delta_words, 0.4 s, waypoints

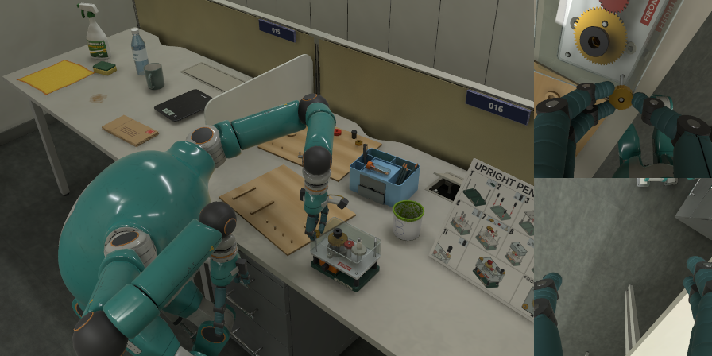R -146 970 874, 0 100 0, 28 0 96, 126, tips 0 -75 146, 12 74 147, -12 74 147. L 54 1064 1194, -4 100 2, -38 0 -92, 16, tips 0 17 145, 12 -17 146, -12 -15 146. Base. Camera 1196, -4 59 81, 100 7 0

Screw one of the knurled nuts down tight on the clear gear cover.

R right 0 L away 2 cw 52 tipright 1 close 15t500485494i500511496m500511496
